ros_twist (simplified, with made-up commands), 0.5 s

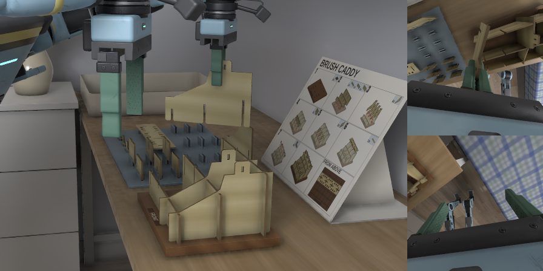R 462 -276 1042, 0 1 -100, 1 -100 -1, 110. L 530 235 1010, -1 1 -100, -17 -99 -1, 3. Base. Camera 637 -994 1200, -10 96 -24, 99 11 2

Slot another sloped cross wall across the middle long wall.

right_twist: {linear: {x: 0.000, y: 0.000, z: 0.000}, angular: {x: 0.00, y: 0.00, z: 0.00}}
right_gripper: {position: 0.110}
left_twist: {linear: {x: -0.006, y: -0.151, z: 0.021}, angular: {x: 0.00, y: -0.01, z: 0.71}}
left_gripper: {position: 0.000}
cmd_vel: {linear: {x: 0.000, y: 0.000}, angular: {z: 0.000}}
